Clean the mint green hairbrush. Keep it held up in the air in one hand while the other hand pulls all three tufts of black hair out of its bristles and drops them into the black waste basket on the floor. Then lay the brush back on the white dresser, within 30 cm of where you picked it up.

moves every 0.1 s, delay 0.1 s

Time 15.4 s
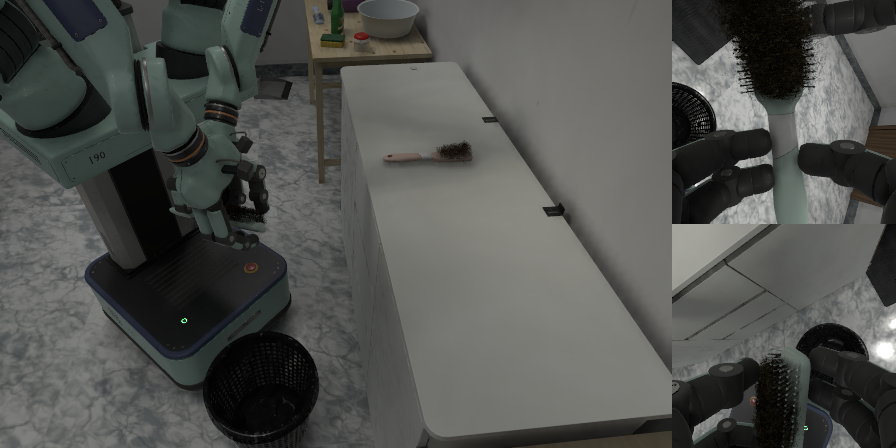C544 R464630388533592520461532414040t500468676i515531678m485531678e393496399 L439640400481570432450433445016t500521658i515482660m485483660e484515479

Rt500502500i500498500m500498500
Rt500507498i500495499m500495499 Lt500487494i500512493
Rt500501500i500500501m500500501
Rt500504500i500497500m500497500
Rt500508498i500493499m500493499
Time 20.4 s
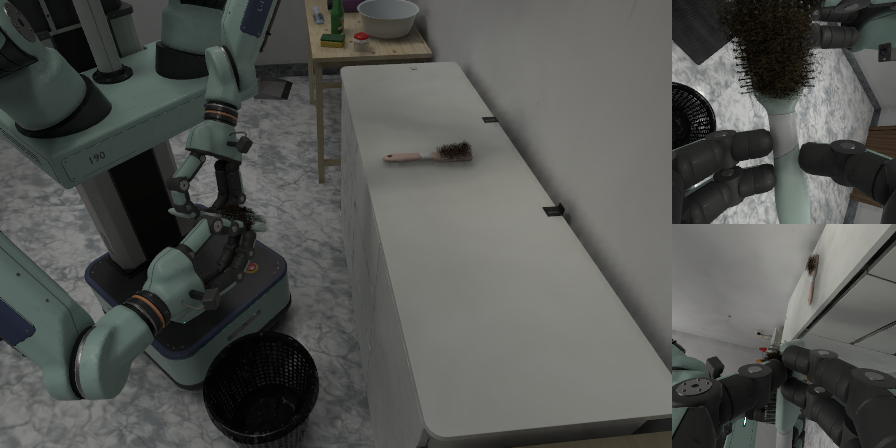C544 R459631380549509587514597482000t500491676i515508678m485508678e378556350 L439640400481570431450433445016t500522659i515483658m485484660e484515479

R500501499503500498500
R500499500501500499500i500497499m500497499
Rt500503499m500498499
hold
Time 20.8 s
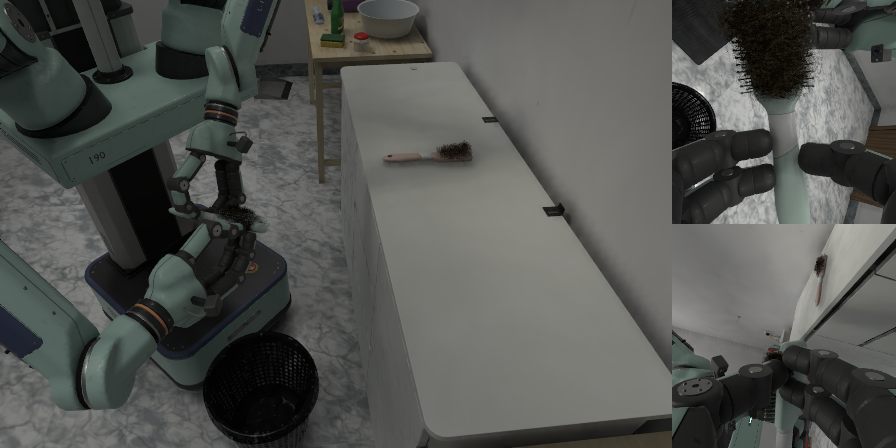C544 R459631379548504588516598487000t500492676i515508678m485507677e378560349 L439640400481570431450433445016t500522659i515483659m485483660e484515479

hold
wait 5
R498498497
R495496492
R492492488498500501500t500504499
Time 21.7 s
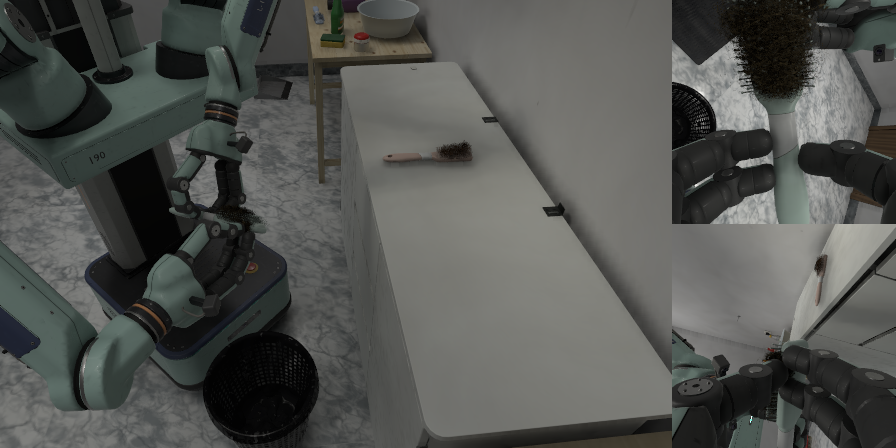C544 R459631379548504588516598487000t500492676i515508678m485506677e378560349 L439640400481570431450433445016t500522659i515483659m485483660e484515479

R491489488496501502500t500505498m500497499
R491487490493502504500i500496498
R492485492490502505500t500506498i500495498m500496499
R493484493489502506500t500507497i500494497m500496498
